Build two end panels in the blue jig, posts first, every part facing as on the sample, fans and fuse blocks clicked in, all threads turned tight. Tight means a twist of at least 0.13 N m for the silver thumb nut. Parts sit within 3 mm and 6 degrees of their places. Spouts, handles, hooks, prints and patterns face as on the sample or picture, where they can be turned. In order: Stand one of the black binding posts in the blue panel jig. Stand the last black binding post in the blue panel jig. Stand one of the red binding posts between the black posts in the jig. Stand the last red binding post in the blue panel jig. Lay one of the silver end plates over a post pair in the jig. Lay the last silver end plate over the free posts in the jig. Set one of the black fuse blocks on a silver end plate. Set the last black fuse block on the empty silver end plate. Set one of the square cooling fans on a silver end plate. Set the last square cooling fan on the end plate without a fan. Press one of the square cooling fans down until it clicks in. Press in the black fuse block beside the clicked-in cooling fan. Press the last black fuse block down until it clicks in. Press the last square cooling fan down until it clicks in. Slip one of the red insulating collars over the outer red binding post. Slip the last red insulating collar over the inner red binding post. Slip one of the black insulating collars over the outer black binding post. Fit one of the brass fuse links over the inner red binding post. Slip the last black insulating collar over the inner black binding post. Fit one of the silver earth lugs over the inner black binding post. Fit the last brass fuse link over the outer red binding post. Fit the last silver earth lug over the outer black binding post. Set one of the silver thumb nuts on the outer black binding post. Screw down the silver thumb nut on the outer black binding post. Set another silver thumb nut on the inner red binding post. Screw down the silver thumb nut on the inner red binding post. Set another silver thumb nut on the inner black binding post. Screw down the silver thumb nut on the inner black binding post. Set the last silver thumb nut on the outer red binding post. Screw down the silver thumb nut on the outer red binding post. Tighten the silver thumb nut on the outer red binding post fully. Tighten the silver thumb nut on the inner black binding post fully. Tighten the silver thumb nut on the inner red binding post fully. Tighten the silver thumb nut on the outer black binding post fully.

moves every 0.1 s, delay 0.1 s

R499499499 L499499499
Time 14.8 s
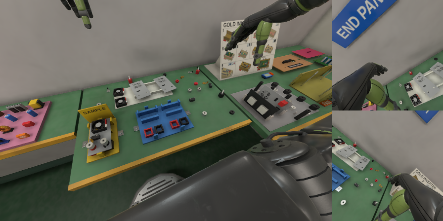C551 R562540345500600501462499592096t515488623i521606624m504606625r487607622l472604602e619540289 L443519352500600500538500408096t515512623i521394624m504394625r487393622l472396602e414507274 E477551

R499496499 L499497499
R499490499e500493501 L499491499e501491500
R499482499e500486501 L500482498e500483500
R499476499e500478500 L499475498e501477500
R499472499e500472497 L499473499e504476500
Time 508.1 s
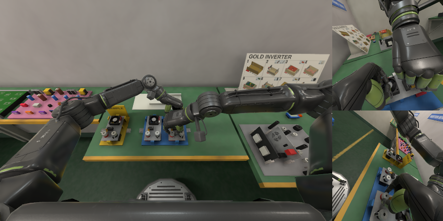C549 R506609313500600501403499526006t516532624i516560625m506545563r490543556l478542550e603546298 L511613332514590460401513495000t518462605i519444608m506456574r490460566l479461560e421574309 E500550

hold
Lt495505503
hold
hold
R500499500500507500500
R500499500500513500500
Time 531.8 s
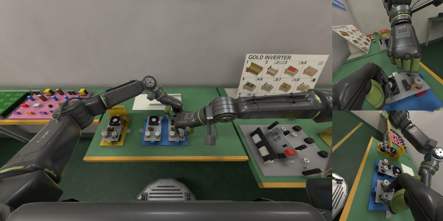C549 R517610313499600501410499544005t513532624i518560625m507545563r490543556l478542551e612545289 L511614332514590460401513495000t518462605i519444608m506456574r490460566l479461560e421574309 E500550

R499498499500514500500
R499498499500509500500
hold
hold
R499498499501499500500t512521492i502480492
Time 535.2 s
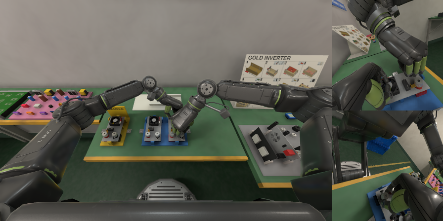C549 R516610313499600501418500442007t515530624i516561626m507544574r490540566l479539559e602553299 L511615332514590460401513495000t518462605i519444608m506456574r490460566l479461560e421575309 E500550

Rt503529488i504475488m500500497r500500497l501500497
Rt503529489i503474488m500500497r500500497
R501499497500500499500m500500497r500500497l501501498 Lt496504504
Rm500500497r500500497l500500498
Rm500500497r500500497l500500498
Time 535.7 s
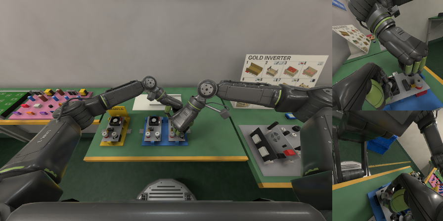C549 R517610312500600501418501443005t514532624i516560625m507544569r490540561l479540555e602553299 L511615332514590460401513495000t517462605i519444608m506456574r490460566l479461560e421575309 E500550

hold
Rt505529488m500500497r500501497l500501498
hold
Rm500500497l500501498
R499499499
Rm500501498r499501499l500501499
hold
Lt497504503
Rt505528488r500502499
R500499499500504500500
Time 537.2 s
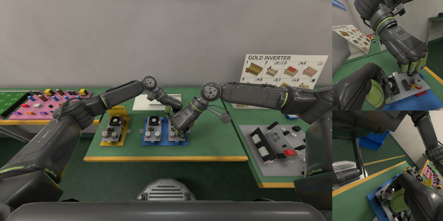C549 R517610312500600501409501458005t512533624i516560625m507545563r490543556l478541551e605552296 L511615332514590460401513495000t518462606i519444608m506456574r490460566l479461560e421575309 E500550

R499499500500515500500
R499499500500516500500t511529489i505475489e507493494
R499499501501516500500
R499499501501515500500
R500499501500515500500t514529488
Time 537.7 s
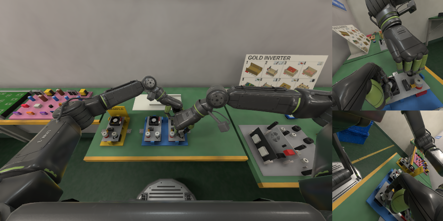C549 R516610312500600501401500485005t508532624i516559625m507545563r490543556l478541551e609550293 L511615332514590460401513495000t518462606i519444608m506456574r490460566l479461560e421575309 E500550

R500499501500515500500
R500499502501515500500t517530488i505477489
R501499502501516500500
R500499497499516500500e504495496
R500499495499515500500
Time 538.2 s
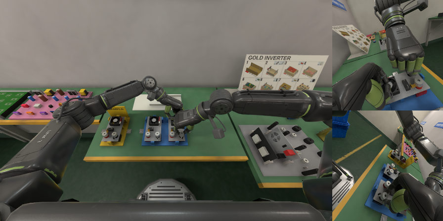C550 R516610313499600502401499512003t511534624i516558625m507545563r490543556l478541551e611548290 L511615332514590459401513495000t518462605i519444608m506456574r490460566l479461560e421575309 E500550

R499499495500510500500
R499499496500505500500 Lt496504503
Rt516528488i504478490
hold
Rt515526490i504480492 Lt496508503i500497500
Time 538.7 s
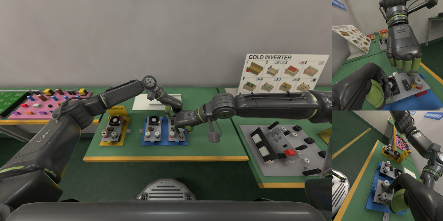C550 R516610313499600502404498528003t509534623i517558625m507545563r490543556l478541551e612547289 L511614332514590460401513495000t518462605i519444608m506456574r490460566l479461560e420574309 E500550

R499499495499497499500t507512497i500490496 Lt495516503i499489500
R499499494499494499500t498499500i496500500 Lt495519504
R499499494499493499500t498496500i495502499 Lt495519505i499493500
R499499496500493499500t500495500i498503500 Lt495517505
R499493497500495499500t503491500i498507499m500499504r500499502l500499502 L494499498501499501500t495515504
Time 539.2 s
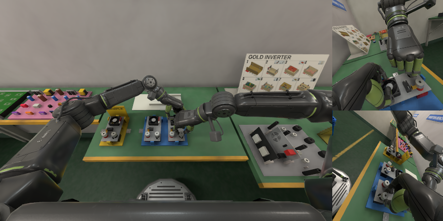C549 R516609313499600501402499521007t508532624i516562625m507545563r490543556l478541551e611546290 L512614332514591460401513495011t517471605i518433608m506456574r490460566l479461560e421574309 E500550

R499485499t506492501i498508500m500498507r500498506l500499503e500491499 L490489496t496514504
R503475499500504500500t505495501i499506500m500498507r500499504l501497504e504484493 L479480490504495503500t498511502
R510468498500511500500t504499500i500501500m499500506r500497504l501499505e510483485 L468473482508491506500t502497499
R514466496500516500500i500499500m499500505r500498504 L460472476510488508500t504490498
R516470496500519500500t501501500m500500502 L457475474511487508500t504489498
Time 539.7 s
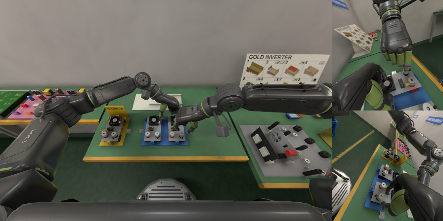C550 R518600312499600501403499525018t514524624i515570625m507543570r490541561l479539556e614541286 L504607328511594467401508488025t513484609i518433608m506456574r490460566l479461560e410568306 E500550

R514477498500516500500m500500502l500500502 L456477474511486507500
R510484499500511500500r500500502 L455478474511486507500
R504491500500506500500 L457479475511487507500
Rr500501501 L459480477511488506500e465478462
R500500499r500501501 L468485481509490504500e473483467
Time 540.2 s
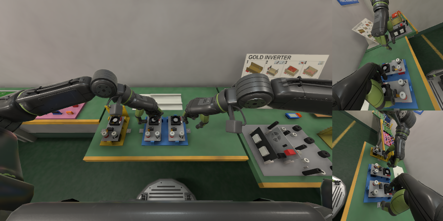C549 R525589312499600502412498548016t515525624i515569625m506543573r490539565l478539559e619537278 L480595316504599490407500464014t517473607i518433608m506456574r490460566l479461560e384555290 E500550

R500500499500500499500 L478489486506493503500e482492476
L489494493
L496498498500499501500
hold
hold
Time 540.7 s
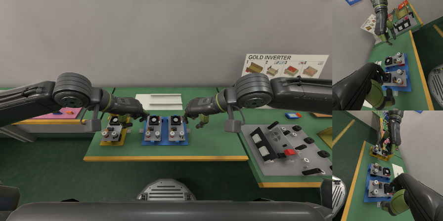C549 R525589312500600502412499548016t515525624i515569625m506543573r490540566l478539559e619537279 L469590311500600500411500453014t517473607i518433608m506456574r490460566l479461560e376550279 E500550

Rt500502500i500499500 L509502504498503499500i500502500
R500499498500499500500t500504499i500497499 L519507509495506498500t500498499i500505500
R497501499500493500500t501513497i502488497m500500498r500500498l500500499 L530512515492510497500
R492504500500485500500t500504499i500496499m500500501r499500500l501500500 L538515520490512495500t500496500i500505500
R487508501500476500500t501512497i501489498m500500498r500500498l501500499 L543517523488513494500t500496500i501505500
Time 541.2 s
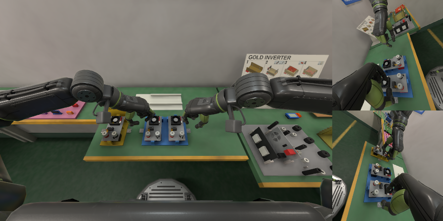C549 R524589312500600501410499545010t515529623i516565624m506543573r490540566l478539559e619537280 L477593315502600493408499461010t517472606i518437608m506456574r490460566l479461560e382552287 E500550

R483510501500469500500t500493502i499506502m500501502r500500501l500500501 L544518524488514493500i501505500
R481510500500465500500 L543518523489514492500t500497500i500504500
R480510499500464500500t499491502e476512529 L542518522490513491500t500497500
R479511499500464500500e472513530 L539519520491511492500t500497500
R480512499500464500500e467514530 L533520518492509493500t500497500i500501500
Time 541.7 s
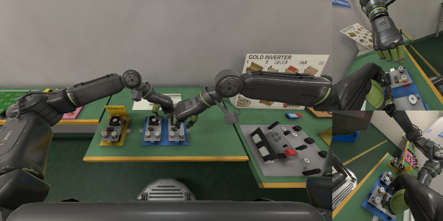C550 R515595312500600501400500490012t515528624i515566625m506544574r490540566l478539559e609542292 L500603326510595469401505485002t517467606i518443608m506456574r490460566l479461560e405565305 E500550

R481514499500466500500e467515527 L522518512495506495500t500497500
R483515499500470501500e467513523 L511514506498503497500t500500499i500503499l500500499
R488514499501479501500e477512515 L503507502500501498500t500498500i500501500
R494512499501489500500e487510508 Lt500499499i500502499
R498507499501495500500e495505503 L500498499t500498500i500499500
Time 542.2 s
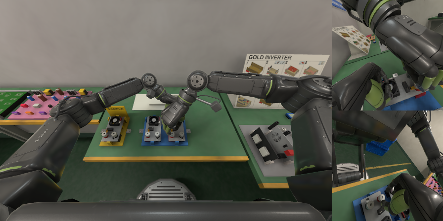C550 R506604312499600501422500437014t515527624i515567625m506544574r490540566l478539559e592550305 L511612331514590459401513495000t517463606i519445608m506457574r490460566l478461559e420573309 E500550

Lt500499500
hold
hold
R499505500 L499504500
R499510500 L499508500
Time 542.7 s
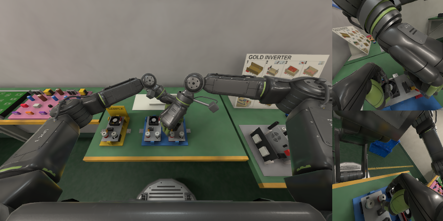C550 R506605312499600501424500435014t515527624i515567625m506544574r490540566l478539559e592550305 L511611331514591460401513495000t517462606i519444608m506456574r490460566l478461559e420573309 E500550

R500511500 L500508499
R500509499 L500505499
R500505499 L500504499
R500501499 L500505499
Lt499501502
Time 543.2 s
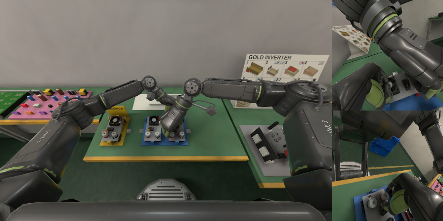C550 R506610312500600501424500435014t515527624i515567625m506544574r490540566l478539559e591553306 L511614332514591460401513495000t518461605i519444608m506456574r490460566l478461559e420574309 E500550

hold
Lt498502503
Lt498503503
Lt498503503
Lt497503504
Rt500505500i500491500 Lt497504504
Lt497504504
Rt500505500i500495500
Ri501496499 Lt497504504
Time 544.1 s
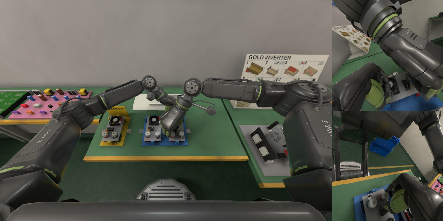C549 R506610312500600501424500435008t515530625i516561626m506544574r490540566l478539559e592553306 L511614332514591460401513495000t518461606i519444608m506456574r490460566l478461559e421574309 E500550

Rt501515496i502486495m500499497r500500498l501500498 L500505498t496504504
Rt502525491i504476490m500500497r500500497 Lt496505504
Rt503528489i505474488m500500497l501500497
Rt503528488i505473487m500500497r500500497 Lt496505504
Rm500500497r500500497l501500498
Rm500500497l501500498
Rt502527489m500500497r500500497l500500498
R500499499500504500500 Lt496505504
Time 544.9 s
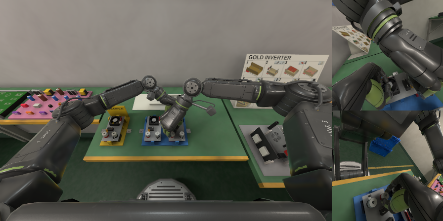C549 R506610313499600501424500436005t516532624i517560625m506544569r490540561l479539555e592553306 L511614332514591460401513495000t518462606i519444608m506456574r490460566l478461559e421574309 E500550

R501499499500509500500m500500497r500501497l500500498
R501499499500513500500
R500499499500515500500i504473488m500500497r500501498l500501498 Lt496506504
R500499499500515500500e509492495 Lt495506504
R500499500500515500500
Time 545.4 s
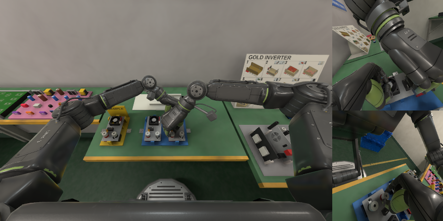C549 R506610313500600501412500452005t513532624i517559625m507544565r490541557l479540552e595553304 L511614332514591460401513495000t518462606i519444608m506456574r490460566l478461559e421574309 E500550

R500499500500515500500t507528489m500501498r499501499l500501499
R500499500500515500500
R500499501500515500500
R500499501500515500500t511527489r500502499l500501499
R500499501501515500500 Lt496506504
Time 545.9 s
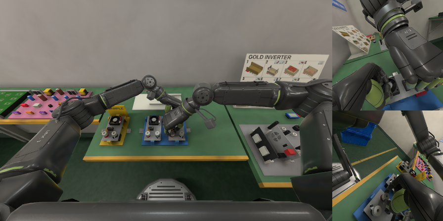C549 R506609313500600500402500478005t509532623i517559625m507545562r490542556l478541551e599549301 L511613332514591460401513495000t517462606i519444608m506456574r490460566l478461559e421574309 E500550

R500499501501515500500t513528489
R500498501500516500500
R500498501500516500500t516528489i504475488
R500499501501512500500e502491498
R501498501501506500500
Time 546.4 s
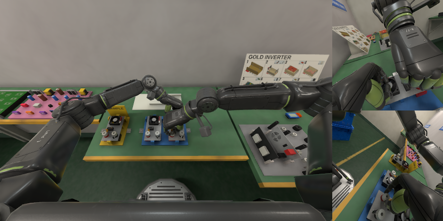C549 R505609312499600500400499505004t506532623i517558625m507545562r490543556l478542551e602546299 L512613332514591460401513495000t517462606i519444608m506456574r490460566l478461559e421574309 E500550

Rt519529488i504476489
hold
Rt520529488
R501498502501499500500t511515496i501487495 Lt496518504i498489500
R501498502501497500500t499500500i499500500 Lt497521504
R501498501500495499500t500498500i500502500 Lt497522504i499491500
R500498502500494499500t500496500i500503500 Lt497520504
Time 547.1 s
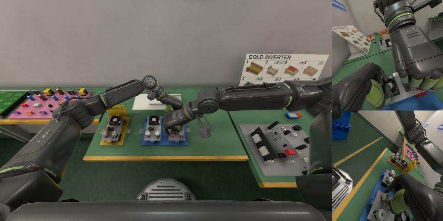C549 R505609312499600501400499505005t506532623i516559625m507545562r490543556l478542551e602545299 L512613332514591460401513495006t517467606i518436608m506456574r490460566l478461559e421574310 E500550

R500493501500495499500t503492500i500506499m500500502r500499502l500499501 Lt497517503
R501483500t505493501i499507500m500498507r500496504l501497503
R509473499501507500500t507496501i499507500m500499508r500499505l500498504 L493502497500500501500e495497499
R522468498500518500500i499502500m500499508r500499503l501499506 L490492495500499501500
R532468497500526500500t504501500m500500505r500501505l501500505 L481482490503496503500
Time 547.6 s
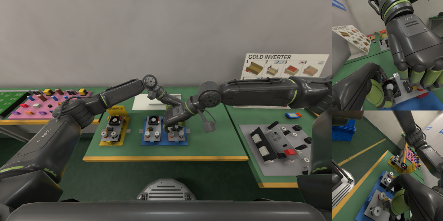C550 R507603313500600501400500503017t511524624i516569625m507543568r490540559l478540553e603542297 L512613332513591460401512495016t517476607i517433608m506456574r490460566l478461559e420573309 E500550

R535472496500528500500t502501500 L471474483507491505500t501497500
R530477496500525500500m500500502l501499502 L461472477510488507500t502490499
R521484497500518500500r500500502e515491476 L457475475511487508500t503489499
R512491499500510499500l500500501e507494487 L455477475511487508500t502492498
R504496500500504499500 L455478475511487507500
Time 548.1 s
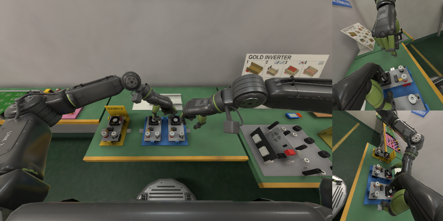C549 R523590311499600502411498545016t515525624i515569625m507543574r490541564l479539559e618535279 L495602324509596475402503479018t516478608i517433608m506456574r490460566l478461559e399562302 E500550

Rr500499501 L457479475511487507500e460476464
L459479475511487506500e465477462
L466483479509489505500
L476489485506493503500
L487492492504496502500
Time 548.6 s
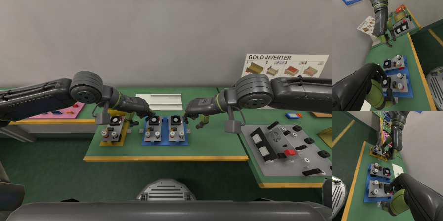C549 R525589311500600501412499548016t515525624i515569625m507543574r490540566l479539559e619535278 L473592312501600496410500457014t518474607i517433608m506456574r490460566l478461559e379550283 E500550

L495497497
L499499499
hold
hold
hold
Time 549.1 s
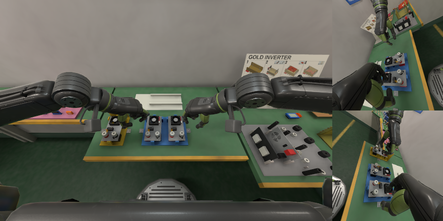C549 R525589311500600501412499548016t515525624i515569625m507543574r490540566l479539559e619535278 L469590311500600500411500453014t518474607i517433608m506456574r490460566l478461559e376549279 E500550

hold
hold
hold
hold
hold
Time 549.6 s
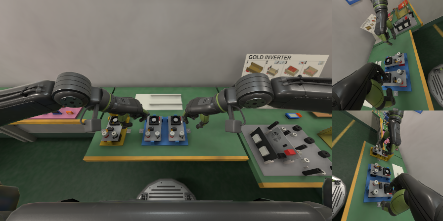C549 R525589311500600501412499548016t515525624i515569625m507543574r490540566l479539559e619535278 L469590311500600500411500454014t518474607i517433608m506456574r490460566l478461559e376549279 E500550

hold
hold
hold
hold
hold
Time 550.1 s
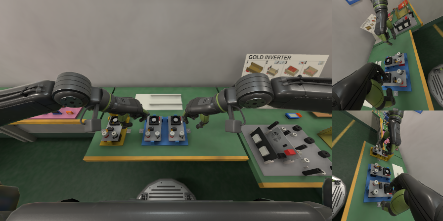C549 R525589311500600501412499548016t515525624i515569625m507543574r490540566l479539559e619535278 L469590311500600500411500454014t518474607i517433608m506456574r490460566l478461559e376549279 E500550

done
